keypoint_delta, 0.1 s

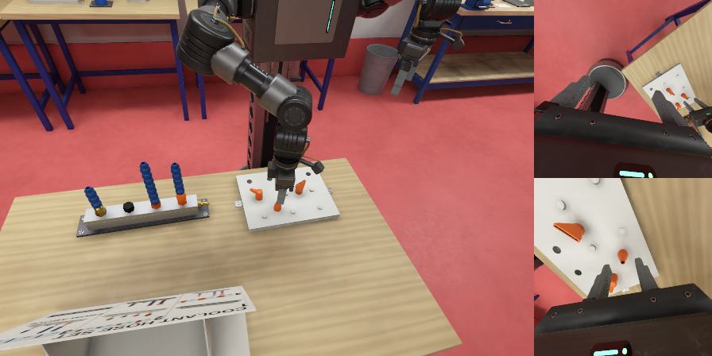R 89 639 554, 0 100 0, -1 0 -100, 42. L 430 391 792, 0 100 0, -60 0 -80, 110. Base. Camera 729, 6 72 69, 100 -8 0

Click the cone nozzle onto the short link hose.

R500510500 L500500500 B500500500
